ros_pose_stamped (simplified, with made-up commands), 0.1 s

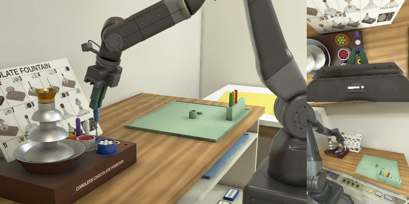R 611 147 1009, 34 -1 -94, -3 -100 0, 12. Base. Camera -85 1093 1296, 46 -86 -23, -88 -47 0
pose: {position: {x: 0.6113, y: 0.1469, z: 1.0095}, orientation: {x: 0.985, y: -0.015, z: 0.174, w: 0.004}}
gripper: {position: 0.0123}
base: {forward: 0.0000, left: 0.0000, turn_left: 0.000}

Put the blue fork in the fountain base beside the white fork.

pose: {position: {x: 0.6101, y: 0.1473, z: 1.0032}, orientation: {x: 0.984, y: -0.015, z: 0.175, w: 0.001}}
gripper: {position: 0.0083}
